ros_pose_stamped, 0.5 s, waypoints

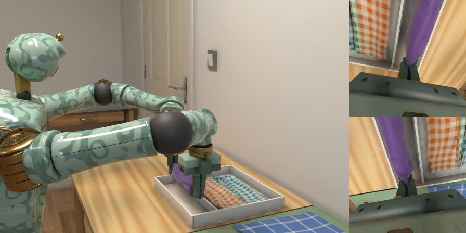R 584 -163 75, 0 5 -100, 100 -3 0, 3. L 594 36 75, -1 -5 -100, -100 3 1, 4. Base. Camera 101 -1042 521, 41 89 -21, 91 -42 -1
right_pose: {position: {x: 0.5839, y: -0.1633, z: 0.0753}, orientation: {x: -0.717, y: -0.697, z: -0.018, w: 0.020}}
right_gripper: {position: 0.0031}
left_pose: {position: {x: 0.5942, y: 0.0360, z: 0.0754}, orientation: {x: 0.695, y: -0.718, z: 0.013, w: 0.021}}
left_gripper: {position: 0.0038}
base: {forward: 0.0000, left: 0.0000, turn_left: 0.000}

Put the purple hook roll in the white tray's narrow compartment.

right_pose: {position: {x: 0.5830, y: -0.1635, z: 0.0526}, orientation: {x: -0.717, y: -0.697, z: -0.017, w: 0.020}}
right_gripper: {position: 0.0035}
left_pose: {position: {x: 0.5932, y: 0.0358, z: 0.0530}, orientation: {x: 0.695, y: -0.718, z: 0.014, w: 0.021}}
